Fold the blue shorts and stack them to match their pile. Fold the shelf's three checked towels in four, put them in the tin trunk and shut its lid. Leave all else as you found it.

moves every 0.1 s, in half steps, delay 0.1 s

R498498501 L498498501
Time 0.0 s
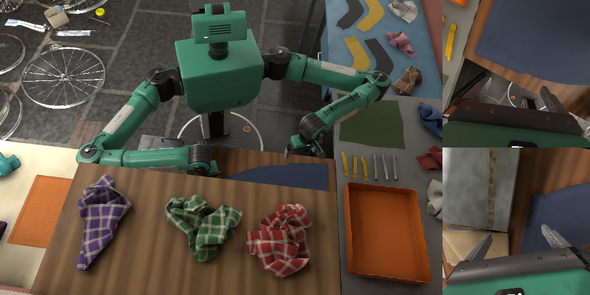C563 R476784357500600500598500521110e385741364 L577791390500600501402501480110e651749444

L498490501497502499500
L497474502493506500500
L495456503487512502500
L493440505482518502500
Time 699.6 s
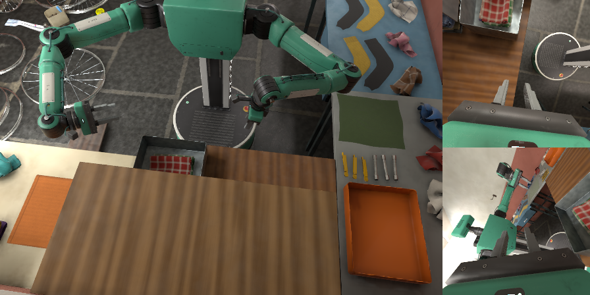C563 R401730407593512534509584447036e336717480 L521757407478598502515501599034e614731442

R496484508508502490500 L518494509e508488509
R498490504504502495500 L511498505e502492503
R499496503
hold
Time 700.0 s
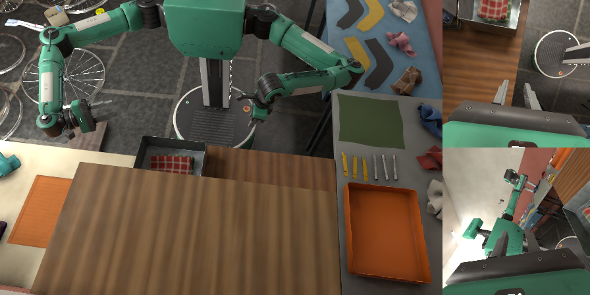C563 R400727408595504532513586451036e334719482 L525756408479598503515501599034e617729444

hold
B503499500
B513497500
B526494500
L497502495502500499500 B537491500
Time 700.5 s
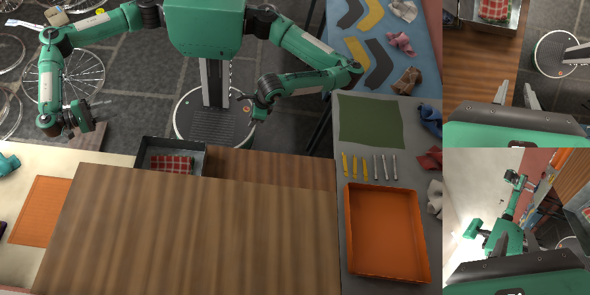C563 R399727407595504532513586451036e333719480 L524756407479598502515501599034e616730442

B544488500
L498498501 B548487500
B545489500
B537491500
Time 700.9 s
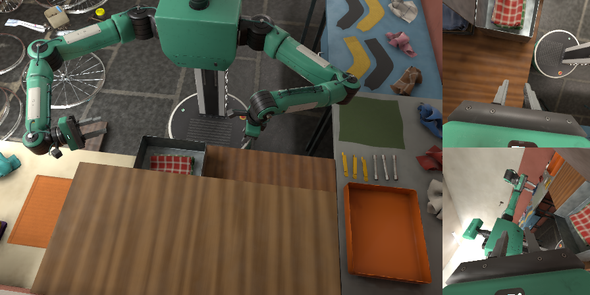C563 R392728388595504532513586451036e326719463 L516756389480598503515500599034e608730425

B527493500
B514496500
hold
hold
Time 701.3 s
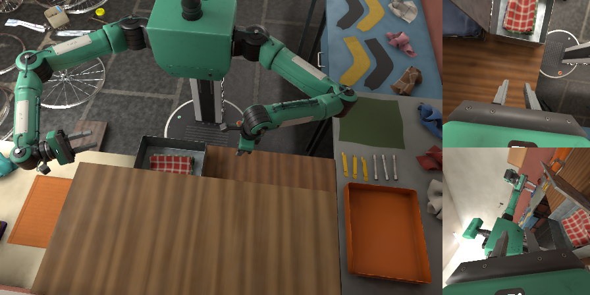C563 R386728377595504532513586451036e321719452 L511756377480598503515500599034e603729414

hold
hold
hold
hold
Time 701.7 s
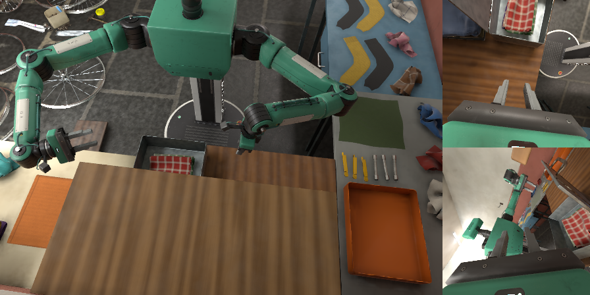C563 R387727378595504532513586451036e321719452 L512756378479598503515500599034e603730414

hold
hold
R501504502 L501504502
R501518502e504520492 L500518500e498520497
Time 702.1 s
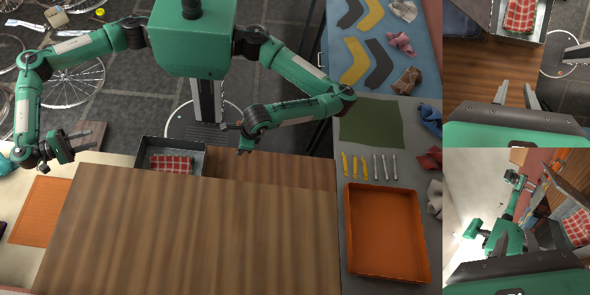C563 R387727378595504532513586451036e321719452 L511756378480598503515500599034e603730414

R501534502e504538495 L501536502e498538497
R501546502e504550495 L501546502e498550497
R501552502e503552493 L501552502e499552498
R499552503e503550493 L499552503e499550498
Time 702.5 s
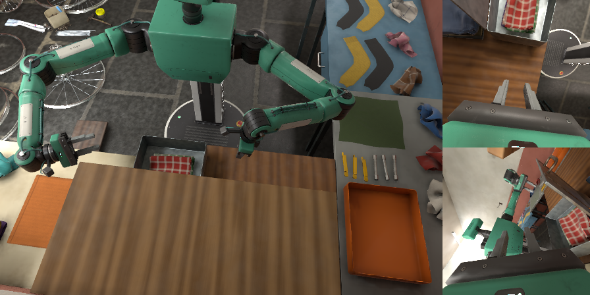C563 R387735378595504532513586451036e321726452 L511763378480598503515500599034e603736414

R499544503e504546495 L499546503e499546498
R501540502e504544495 L501540502e498544497
R502538503e504546495 L501538502e498544497
R502528503e502540496 L501528502e497540495
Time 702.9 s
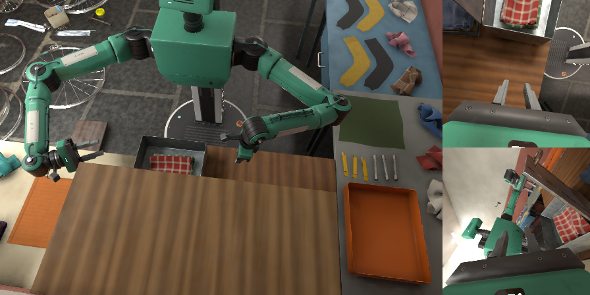C563 R387745378595504532513586451036e321736452 L511774378480598503515500599034e603746414

R499512503 L499512503
hold
hold
hold
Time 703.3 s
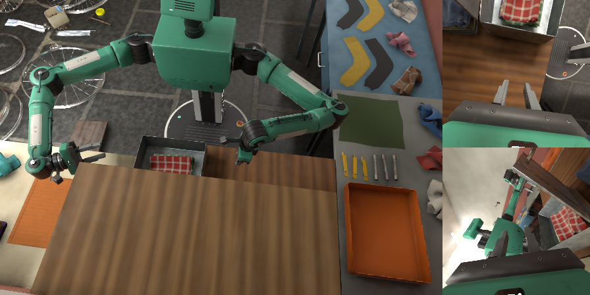C563 R387749378595504532513586451036e321741452 L511777378480598503515500599034e603751413

hold
R502498492507500500500
R501496480513500498500
R501496466522500497500
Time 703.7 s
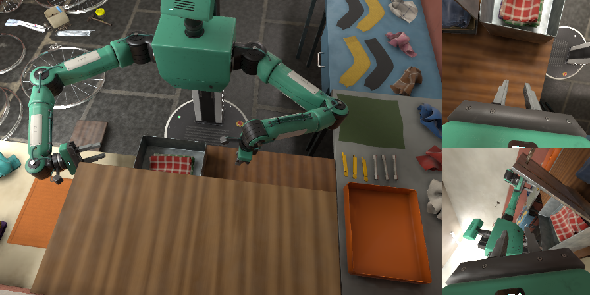C563 R387749377595503532513587453036e322741451 L511778378480598503515500599034e603751414

R501494456528500495500
R502494453533500495500
R502492453533500495500
R500492454531500496500
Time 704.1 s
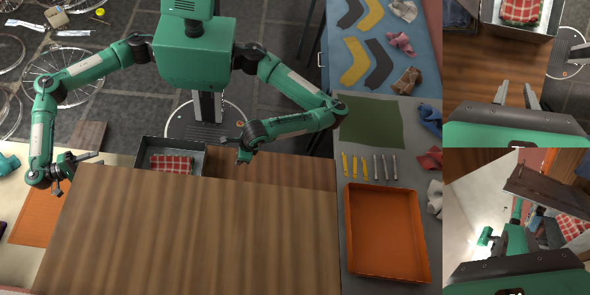C563 R386748368595494532516594471036e327743443 L511778378480598503515500599034e603751414

R499494452531500496500
R499494452533500495500e546510450
R501492451533498495500
R501492451531500496500
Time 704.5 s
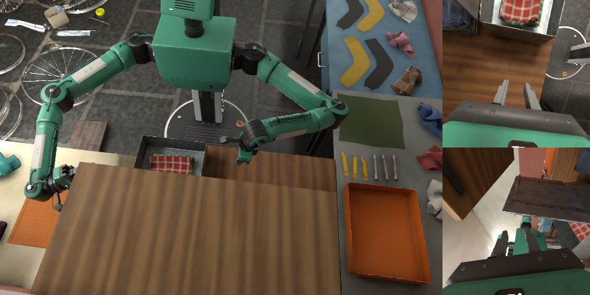C563 R386747357594483529520598494036e335745433 L511778378480598503515500599034e603751414

R506494455531500496500
R526494468521500498500
R554496480509500499500
R568496490
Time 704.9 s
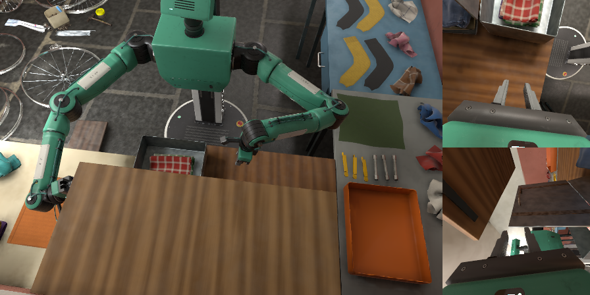C563 R388746347593475526522596514036e344747425 L511778378480598503515500599034e603751414

R573498494
R573498494e522494483
R572496492
R565496492
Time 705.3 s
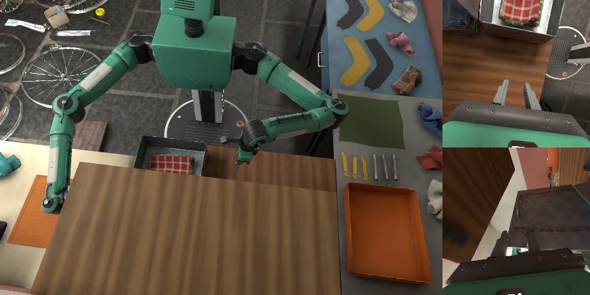C563 R403746344593474526523596515036e347747423 L511778378480598503515500599034e603751414

R557498495
R541498496
R528498498
R514498500
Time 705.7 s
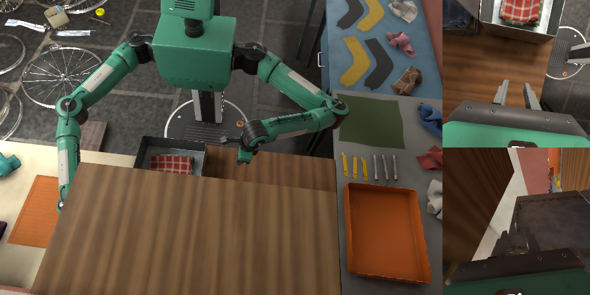C563 R415746342593474526523596515036e351747420 L511778378479598503515500599034e603751414

hold
hold
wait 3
R498498504
hold
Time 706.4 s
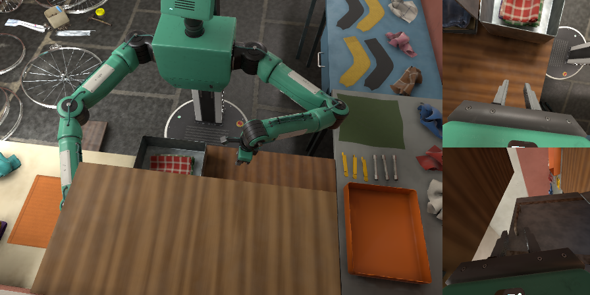C563 R417746342593474525523596515036e352747419 L511778378479598503515500599034e603751414

R498498504
hold
hold
R505496504
R511494505500500500496
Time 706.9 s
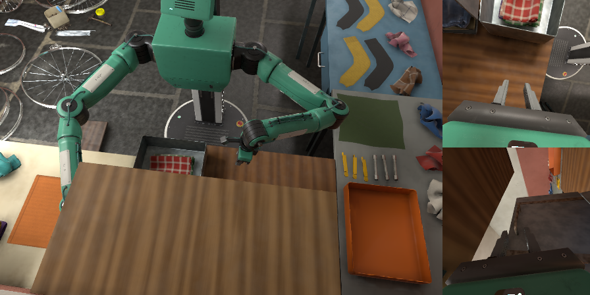C563 R417746342593474525523596515036e352747419 L511778378479598503515500599034e603751414

R516494509
R518492509500500500495
R520492508
R519492506
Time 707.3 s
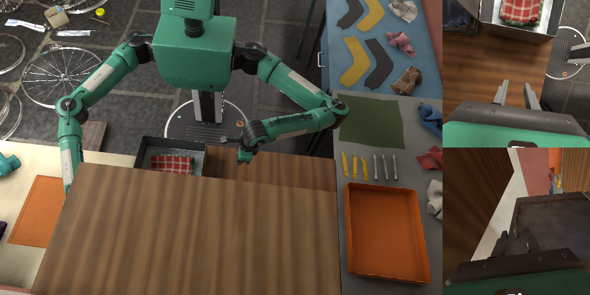C563 R420744343593474525523596515031e351746420 L511778378479598503515500599034e603751414

R514494507
R509496506
hold
hold
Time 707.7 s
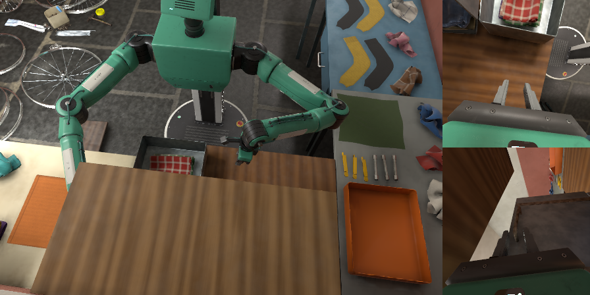C563 R423744344593474525522596515031e351746420 L511778378479598503515500599034e603751414

R499498503500500500469
hold
hold
hold
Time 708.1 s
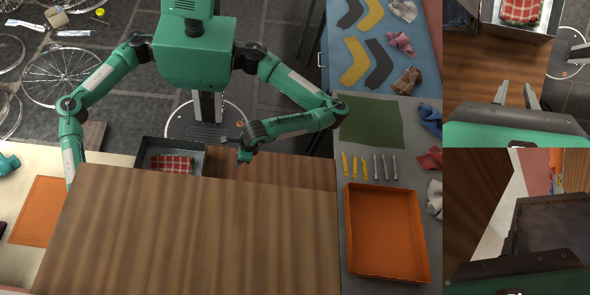C563 R423744344593474525523596516008e351746420 L511778378479598503515500599034e603751414

hold
hold
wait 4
R501496512493502500500e496492505
R503494522486504500500e487486509
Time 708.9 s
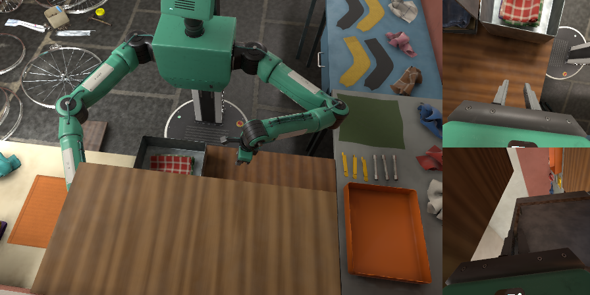C563 R423744344593474525522596516008e351746420 L511778378479598503515500599034e603751414

R503492532481504501500
R505492540477502501500
R504494545472500502500 L501498502
R506496552471500503500
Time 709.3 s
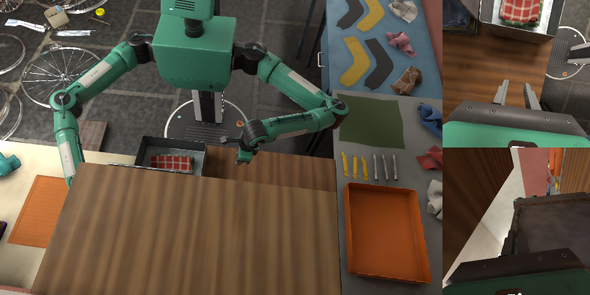C563 R424742351594479527521598502008e346742423 L511778378479598503515500599034e603751414

R506498554468500503500
R506502559466500504500
R506506559465500505500e470486530
R506510559466500504500
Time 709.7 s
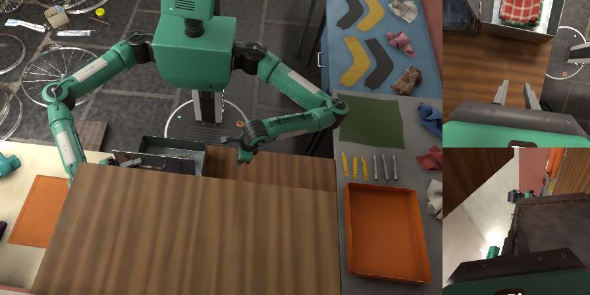C563 R426742363595489530517597481008e339740430 L511778378479598503515500599034e603751414

R506512554466500504500
R504514548471500503500
R502510528481498501500
hold
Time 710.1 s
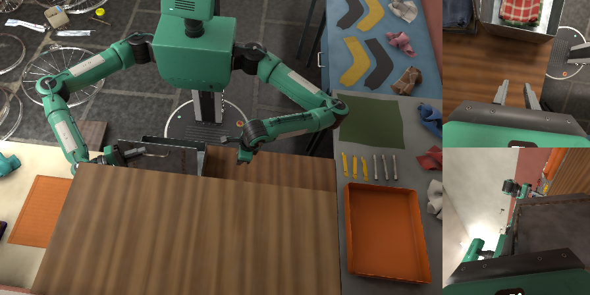C563 R428744373595499532514591461008e332738437 L512778378479598503515500599034e603751414

hold
R497502499497500499500
hold
R498502501496500501500
R500506514488500501500
R501514530479500502500
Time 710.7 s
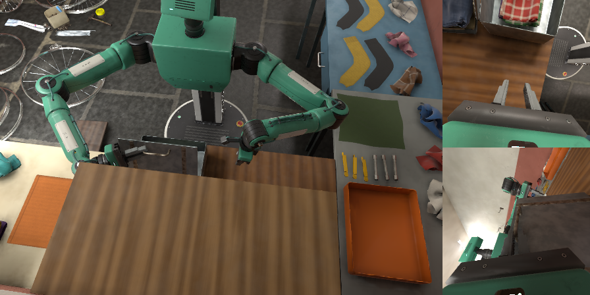C563 R428745374595499532515590460008e332738438 L512778378479598503515500599034e603751414

R504520545471500503500
R505526550466500504500e475498531
R504530553465500505500e477498530
R505532550466500504500e475504534
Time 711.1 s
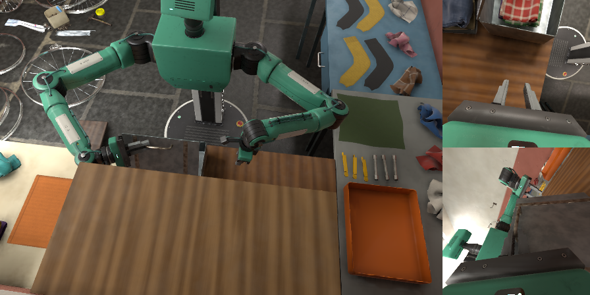C563 R429748383595508532512582444008e327737443 L511778378479598503515500599034e603751414

R504536548466500504500e476510533
R504538545466500504500e478510532
R503540544465500505500e480510531
R504542541465498505500e484512526
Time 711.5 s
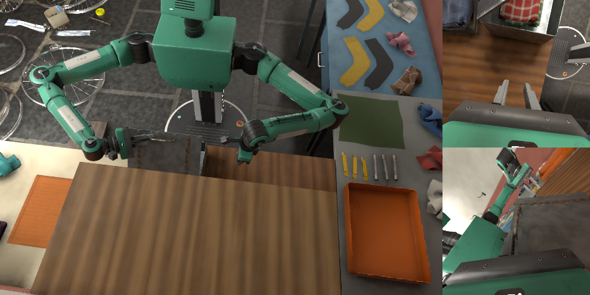C563 R431756394594518528509567426008e322738451 L511778378480598503515500599034e603751414

R503546537466498504500e484514526
R503548537466498504500e487510523
R503550532465500505500
R500550529465500505500
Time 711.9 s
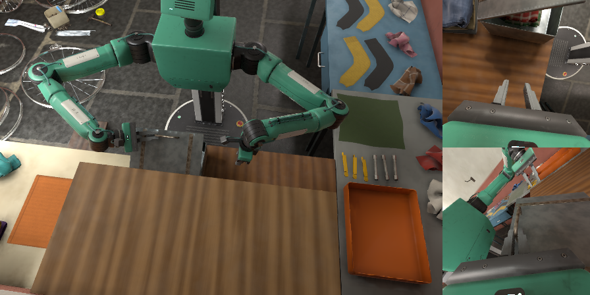C563 R432766402593528523507548412008e318740457 L511778378480598503515500599034e603751414

R501550526466498504500
R500546522471498503500
R500544517473498504500
R500540514473498504500
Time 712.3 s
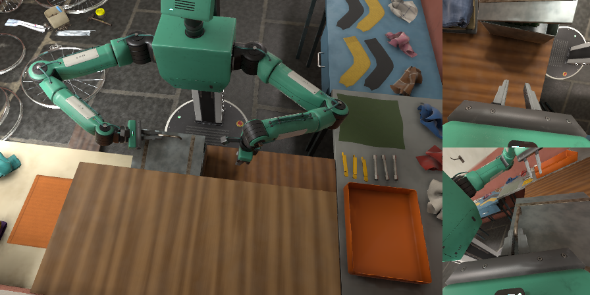C563 R433777408592536515505527404008e316744462 L511778378480598503515500599034e603751414

R498532511478498503500
R498524508482498502500
R499512506
hold
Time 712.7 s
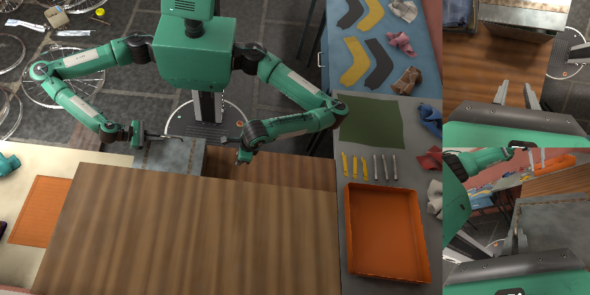C563 R433784410591540509505512401008e315746465 L512778378479598503515500599034e603751414

hold
hold
R497500502496498501500
R498504504493498500500
R498508504493498500500
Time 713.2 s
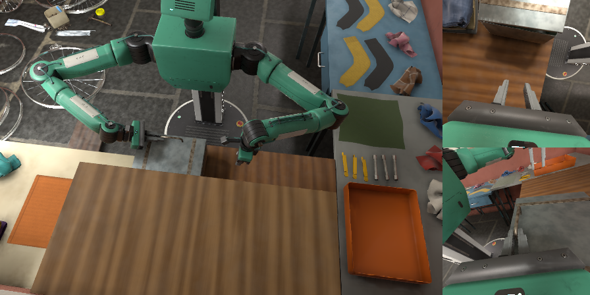C563 R433786410591540509505510401008e315747465 L512778378479598503515500599034e603751414

R498508504493498500500
R498506504493498500500
R498506504493498500500
R498506504493498500500
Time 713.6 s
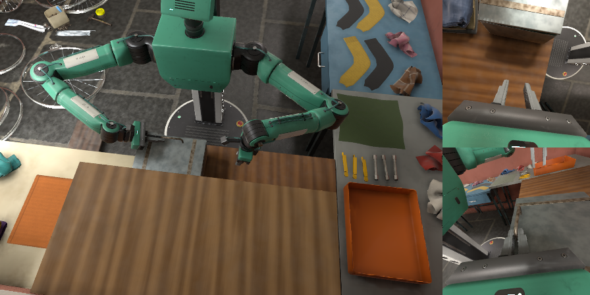C563 R434788410591541507505507400008e314748465 L512778378479598503515500599034e603751414

R498504504
R498504504494500502500
R498504504
R498504504494498499500e501494497
